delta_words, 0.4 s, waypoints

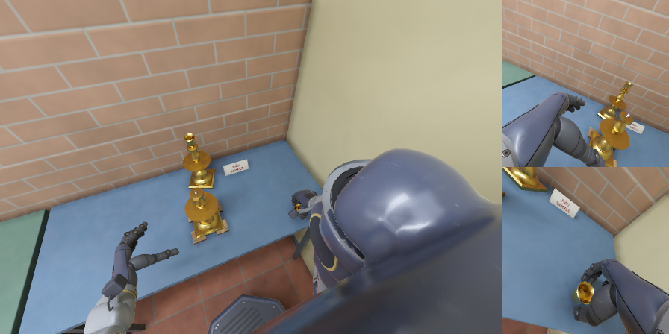R 194 722 374, 0 100 0, -21 0 98, 48, tips 15 15 124, 24 79 126, 6 79 125, -10 40 66, -21 40 60. L -244 520 184, 43 55 72, 84 6 -54, 96, tips 15 12 123, 21 -106 124, 4 -106 125, -13 -107 122, -28 -104 102. Base. Camera 761, 0 77 64, 100 0 0

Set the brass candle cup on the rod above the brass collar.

R down 4 tipaway 0 close 3t500503500i500496500m500496500r500500500l500500500 L right 0 B500500500
